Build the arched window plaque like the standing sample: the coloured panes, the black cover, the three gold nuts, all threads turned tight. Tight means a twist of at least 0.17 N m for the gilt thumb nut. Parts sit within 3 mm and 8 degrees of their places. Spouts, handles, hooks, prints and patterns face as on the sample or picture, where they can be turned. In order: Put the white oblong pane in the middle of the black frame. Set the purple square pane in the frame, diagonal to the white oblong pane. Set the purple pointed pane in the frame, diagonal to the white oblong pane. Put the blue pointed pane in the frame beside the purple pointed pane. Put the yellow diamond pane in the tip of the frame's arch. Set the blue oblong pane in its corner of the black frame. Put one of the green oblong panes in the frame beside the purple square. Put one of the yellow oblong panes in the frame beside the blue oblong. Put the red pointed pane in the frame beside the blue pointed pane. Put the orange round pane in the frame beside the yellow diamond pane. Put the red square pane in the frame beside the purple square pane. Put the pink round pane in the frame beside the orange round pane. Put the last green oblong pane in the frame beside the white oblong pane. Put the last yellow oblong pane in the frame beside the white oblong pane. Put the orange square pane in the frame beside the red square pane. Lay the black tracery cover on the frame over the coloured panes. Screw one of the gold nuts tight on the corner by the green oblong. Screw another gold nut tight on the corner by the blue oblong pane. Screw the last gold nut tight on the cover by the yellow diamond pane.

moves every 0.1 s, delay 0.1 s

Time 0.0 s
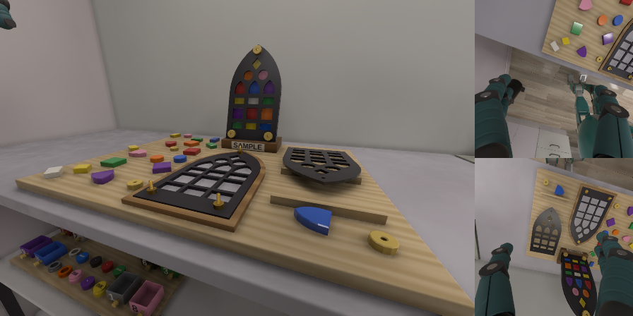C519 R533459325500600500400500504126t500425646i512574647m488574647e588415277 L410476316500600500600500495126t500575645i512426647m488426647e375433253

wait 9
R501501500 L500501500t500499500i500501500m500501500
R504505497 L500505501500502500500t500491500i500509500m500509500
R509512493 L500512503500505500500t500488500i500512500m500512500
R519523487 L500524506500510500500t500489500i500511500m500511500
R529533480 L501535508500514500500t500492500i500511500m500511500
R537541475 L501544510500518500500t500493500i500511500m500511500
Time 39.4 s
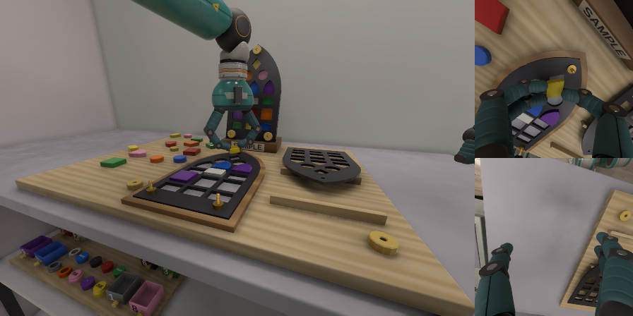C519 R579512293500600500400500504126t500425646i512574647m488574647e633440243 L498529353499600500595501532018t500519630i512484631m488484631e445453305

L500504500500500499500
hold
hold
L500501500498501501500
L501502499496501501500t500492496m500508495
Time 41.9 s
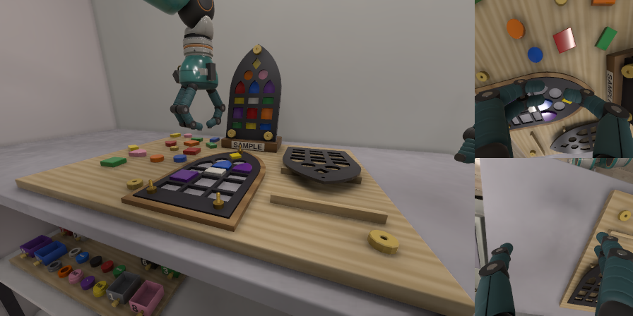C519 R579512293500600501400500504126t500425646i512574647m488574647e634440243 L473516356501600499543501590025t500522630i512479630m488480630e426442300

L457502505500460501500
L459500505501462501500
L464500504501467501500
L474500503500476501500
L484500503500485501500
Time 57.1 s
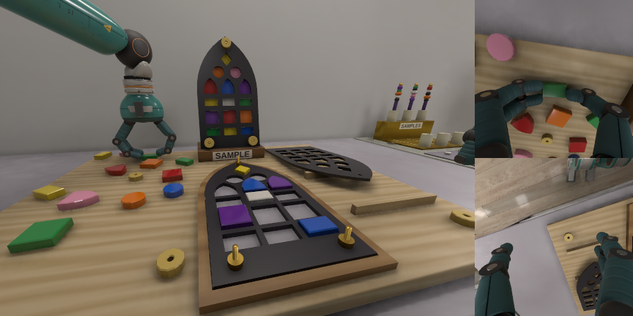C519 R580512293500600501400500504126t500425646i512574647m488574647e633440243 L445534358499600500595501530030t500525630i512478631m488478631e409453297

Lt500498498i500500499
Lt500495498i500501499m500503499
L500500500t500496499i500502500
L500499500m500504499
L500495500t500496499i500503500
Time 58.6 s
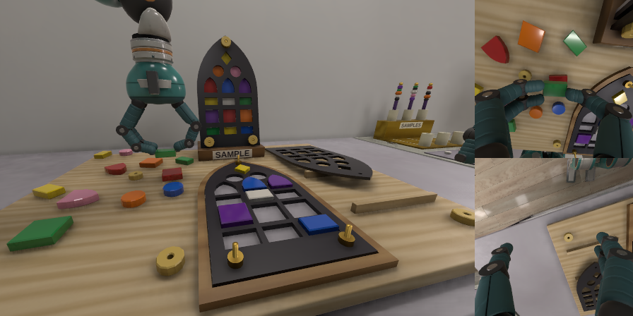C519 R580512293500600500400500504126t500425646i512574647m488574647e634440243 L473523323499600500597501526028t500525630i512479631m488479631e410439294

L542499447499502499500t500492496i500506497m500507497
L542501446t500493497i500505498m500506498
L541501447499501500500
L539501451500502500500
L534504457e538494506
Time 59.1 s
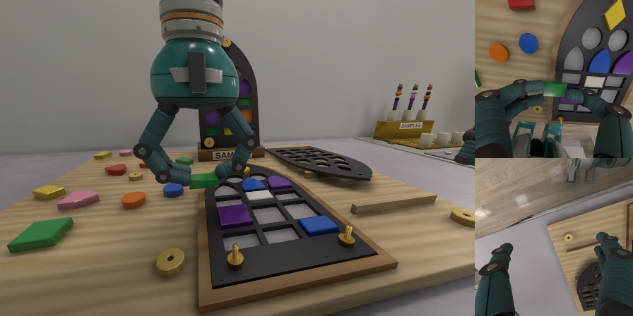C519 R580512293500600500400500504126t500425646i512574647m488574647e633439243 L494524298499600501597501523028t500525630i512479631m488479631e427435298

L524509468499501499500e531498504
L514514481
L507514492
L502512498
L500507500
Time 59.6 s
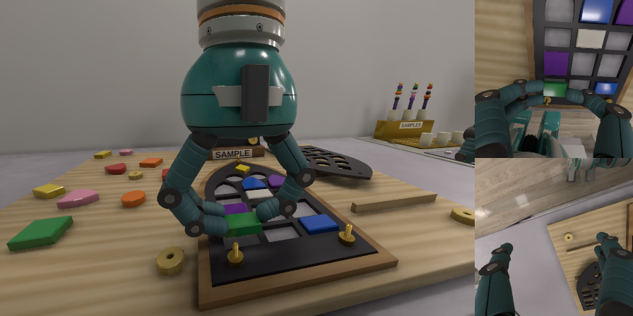C519 R580512293500600501400500504126t500425646i512574647m488574647e634439243 L501530288500600500598500522028t500525630i512479631m488479631e437436300

hold
hold
hold
L500501499501500500500
L500502499502500501500
L500504499
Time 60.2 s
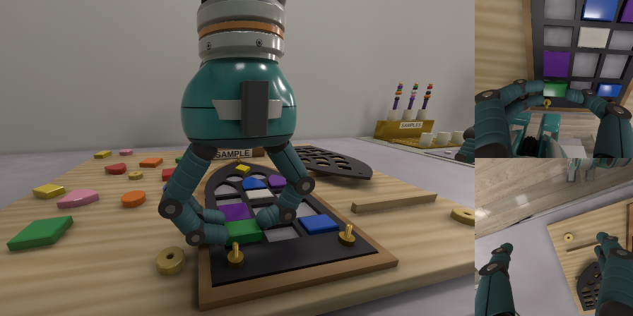C519 R580512293500600500400500504126t500425646i512574647m488574647e634439243 L501531288499600502598501522028t500525630i512479631m488479631e438436300

L500504500
L500503500
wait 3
Lt500497499i500502499m500503499
L500501500t500499500i500501500m500501500
Lt500502500i500498500m500498500
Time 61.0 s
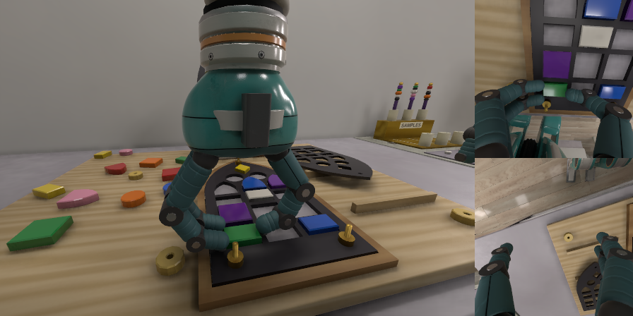C519 R580512293500600500400500504126t500425646i512574647m488574647e634439243 L501532288499600502598501522028t500525630i512479631m488479631e439437301

L500499500t500503500i500497500m500497500
L500494500t500504500i500495500m500495500
L499489500t500502500
L496483501500498500500
L490480503500496500500t500499500
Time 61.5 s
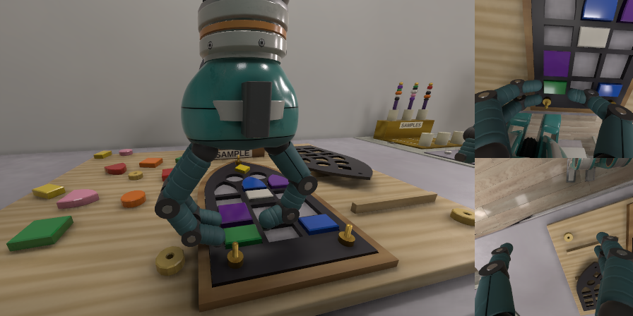C519 R580512293500600500400500504126t500425646i512574647m488574647e633439243 L501528288499600502597501523036t500528630i512474631m488474631e437435300

L477485508500491500500
L464492513500485500500e462494490
L451497518500480500500e450495485
L444499520500477500500e443499480
L441500520499476500500e442505476
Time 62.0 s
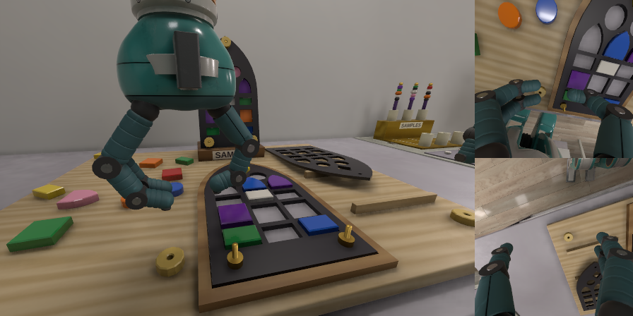C519 R580512293500600501400500504126t500425646i512574647m488574647e633440243 L483523294499600502588500547036t500527630i512474631m488474631e414432292

L440500521499476500500e445505471
L440500522500476500500
L441501521500476500500
L441503521500476501500
L442506520500477501500e468509469
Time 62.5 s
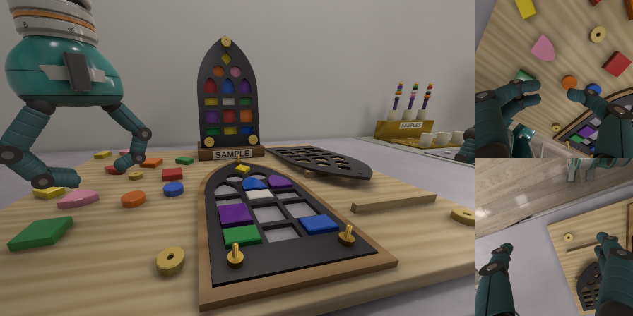C519 R580512293500600501400500504126t500425646i512574647m488574647e634440243 L447524306500600500555500584036t500527630i512474631m488474631e387436274

L448511518500479500500e477508475
L458514515500483500500
L472513510500489501500
L485509505500494501500
L495504502
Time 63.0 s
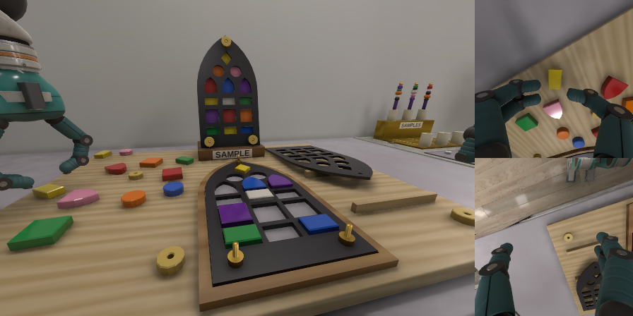C519 R580512293500600501400500504126t500425646i512574647m488574647e634439243 L428530312500600499530501595036t500527630i512474631m488474631e379440266

hold
hold
L500500500
L500501500t500495500i500505500m500505500
L500502500t500498499i500502499m500502499
L501504500t500496498i500504499m500504499
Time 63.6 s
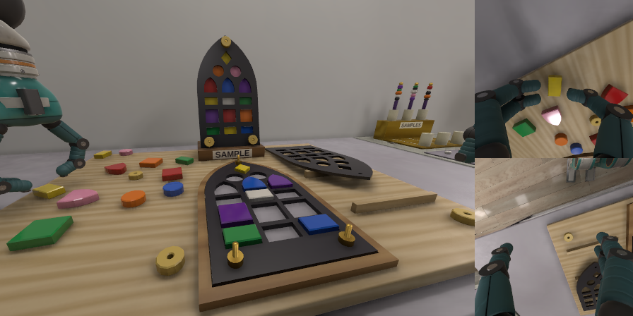C519 R580512293500600500400500504126t500425646i512574647m488574647e634439243 L427530312500600500530501595032t500525630i512476631m488476631e379440266

L501505500t500501499i500501499m500501499
L501507500t500498499i500503499m500503499
L500507500t500499501i500501501m500501501
L500505500t500499500i500501500m500501500
Lt500496499i500504499m500504499
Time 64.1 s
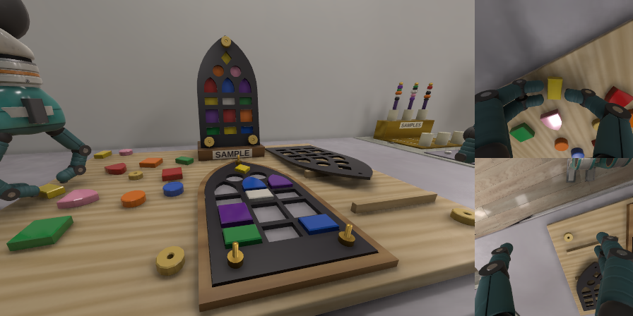C519 R580512293500600500400500504126t500425646i512574647m488574647e634439243 L428533312500600499530501595027t500523629i512479630m488479630e379441267

L500501500t500499500i500501500m500501500
Lt500500501i500500501
Lm500498501
Lt500497501i500504501m500504501
Lt500495500i500505500
L500499500t500495500i500505500m500505500
Lt500496500i500506500m500506500
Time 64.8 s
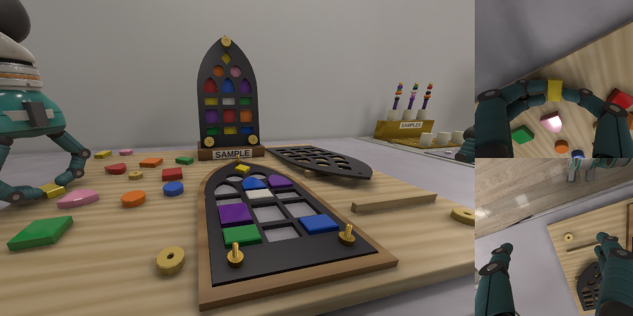C519 R580512293500600500400500504126t500425646i512574647m488574647e634439243 L428534312500600500530501595017t500518630i512484631m488483631e379441267

Lt500502500i500501500m500503500
Lt500499498i500502498m500502498
Lt500498497m500501498
L500499500t500496498i500503498m500503498
L500497500
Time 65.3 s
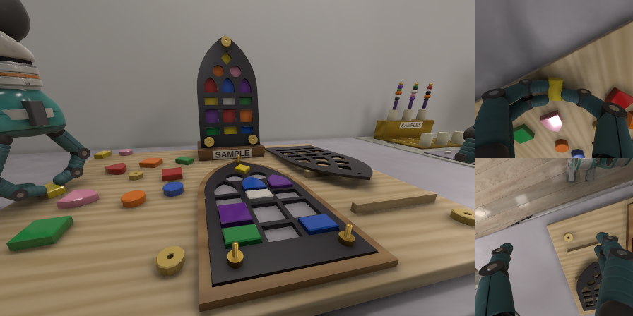C519 R580512293500600500400500504126t500425646i512574647m488574647e634439243 L428533312500600499530501595016t500518629i512485630m488485630e379441267

L500492500t500495499i500504499m500504499
L502488499t500495498m500504499
L510482497500498500500t500494497i500505498m500505498
L521478495500496500500t500493497i500506498
L537482490500493500500
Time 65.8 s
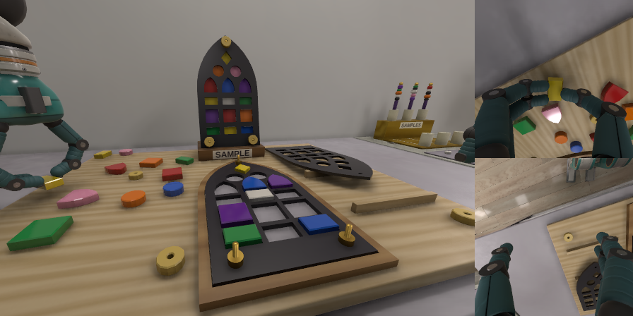C519 R580512293500600501400500504126t500425646i512574647m488574647e634439243 L432526311500600500527500596015t500518630i512486631m488486631e380439267

L550490486500491500500t500492496i500507497m500506497e525486525
L559497484500490500500e535485533
L563499483500489500500t500491495m500507497e542487536
L564501482500488499500e547490535
L564500482500488499500e553489532
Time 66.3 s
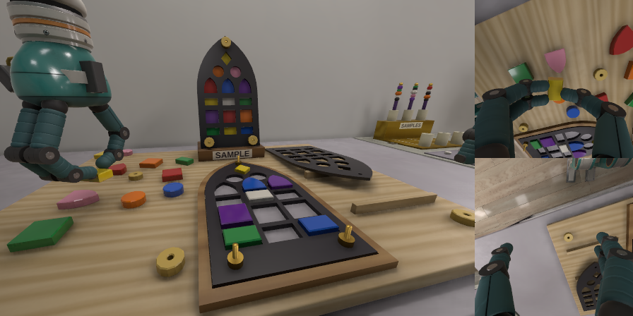C519 R580512293500600500400500504126t500425646i512574647m488574647e633439243 L463523303499600501508500600015t500518630i512486631m488486631e399432284

L564500482499488499500e559491529
L563500483500488500500
L563500483500489500500
L562501482500489499500
L556503484500490499500e556501508
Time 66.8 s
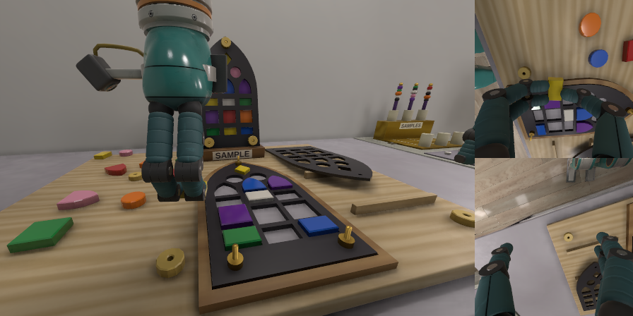C519 R580512293500600500400500504126t500425646i512574647m488574647e633439243 L498524294499600501487499599015t500518630i512486631m488486631e433430297

L545506487500492499500e549502503
L529511492500494499500
L515515496
L505514499
L501509500
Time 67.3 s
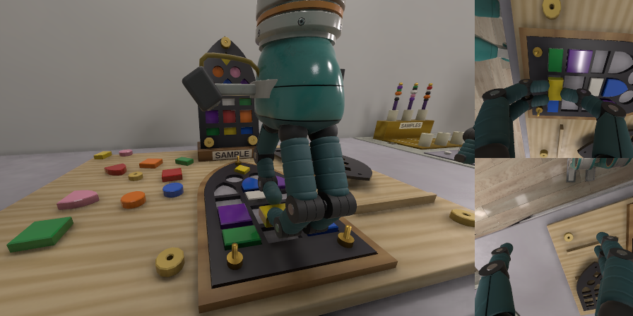C519 R580512293500600500400500504126t500425646i512574647m488574647e633439243 L512529290500600501478499598015t500518630i512486631m488486631e450433299

L500504500
hold
hold
L500501500501500501500
L501502500503500502500
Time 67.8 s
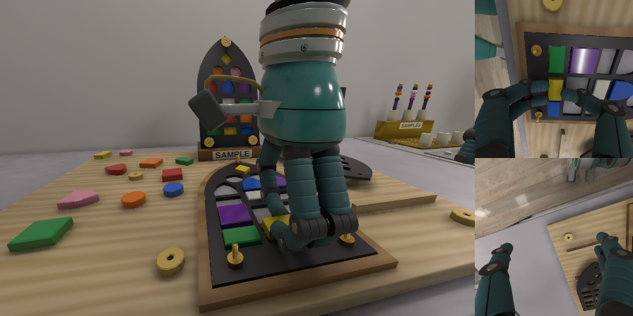C519 R580512293500600500400500504126t500425646i512574647m488574647e633439243 L512531290499600501478499598015t500518630i512486631m488486631e450433299

L501504499503500502500
L500505499
L500504500
hold
hold
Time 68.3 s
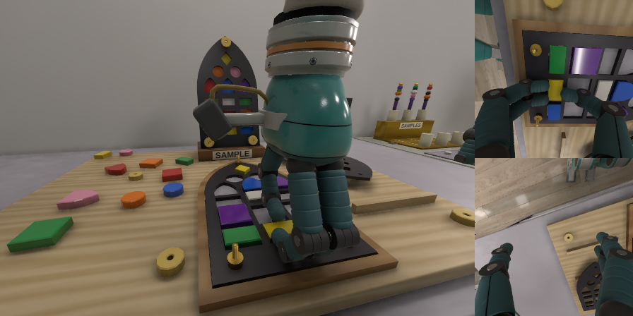C519 R580512293500600500400500504126t500425646i512574647m488574647e633440243 L513532290497600504478496598015t500518630i512486631m488486631e453433299

hold
Lt500495497i500504498m500503499
L499501500t500501500i500501500m500501500
Lt500502500i500498500m500498500
L500499500t500503500i500497500m500497500
L500494500t500504500i500495500m500495500
L500489500t500509500i500489500m500489500
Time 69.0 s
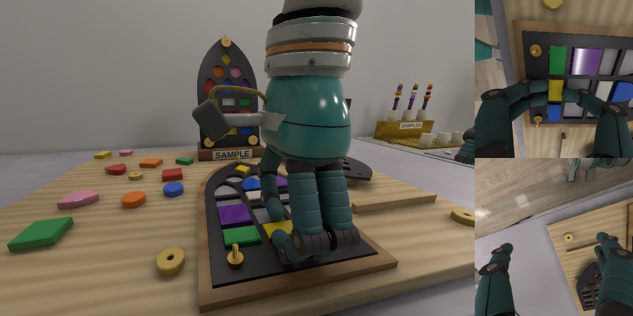C519 R580512293500600500400500504126t500425646i512574647m488574647e633439243 L512531290498600504478496598022t500522630i512482631m488482631e452433298

L497483502500499500500t500509501i500489500m500489500
L492479506499498500500t500506500
L481484513499495500500
L469492520500492500500
L459498526500490500500t500500499e459497497
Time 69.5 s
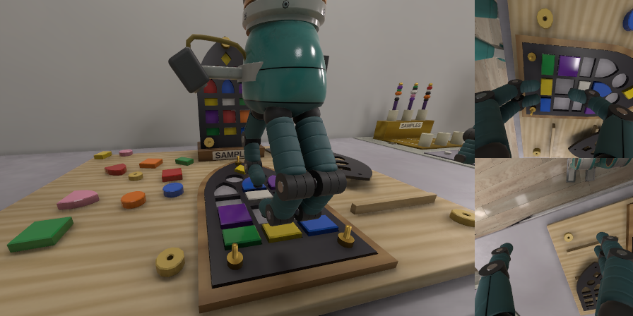C519 R580512293500600501400500504126t500425646i512574647m488574647e633440243 L502524297498600503469496595039t500529630i512473631m488473631e441429297

L453499530499488500500e453500495
L451500533499487500500e452503493
L450500533500487500500e455503490
L450500532500488500500
L450500532500488500500
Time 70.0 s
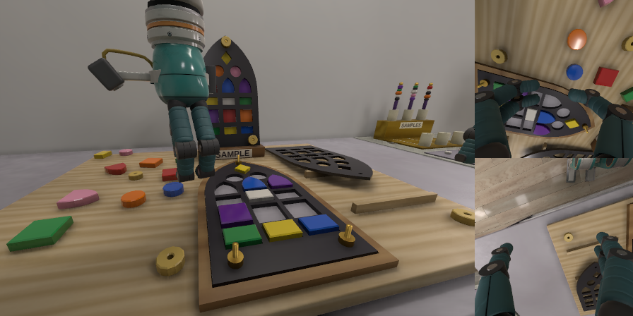C519 R580512293500600501400500504126t500425646i512574647m488574647e634439243 L475523313498600501448498586039t500529629i512472631m488472631e416430292

L450501532500488500500
L450500532500487500500
L451502532500487499500
L452506532500488499500e479508490
L456512528500489500500
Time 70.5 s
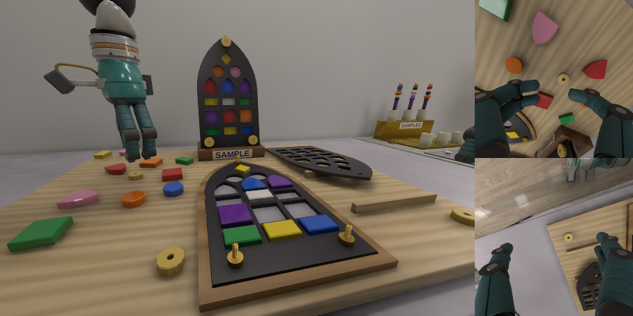C519 R580512293500600501400500504126t500425646i512574647m488574647e634440243 L448525330500600500430500571039t500529629i512472631m488472631e399435285

L465514523500491500500
L477513515500495500500
L488509508501497500500
L496504503
hold
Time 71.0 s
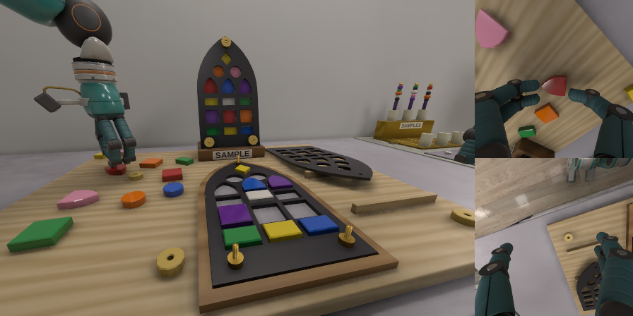C519 R580512293500600500400500504126t500425646i512574647m488574647e633440243 L439530336500600500424500565039t500529629i512472631m488472631e396439285

hold
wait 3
L501500500
hold
hold
hold
